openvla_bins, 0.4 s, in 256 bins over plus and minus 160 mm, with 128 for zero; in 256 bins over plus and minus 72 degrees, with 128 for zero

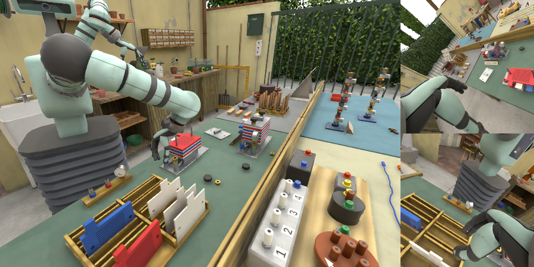R -131 82 620, -4 99 12, -77 -11 63, 31, tips 13 17 105, 18 60 106, 3 61 105. L -318 -319 873, 1 90 44, -86 24 -46, 81, tips 13 10 103, 18 -89 104, 3 -90 105. Base. Camera 537, -3 -90 -44

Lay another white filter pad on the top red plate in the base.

134 158 108 140 119 133 97 128 128 128 128 128 128 128 128 128 128 128 128 128 128 128 255 128 128 128 128 128 128 128 128 128 128 128 128
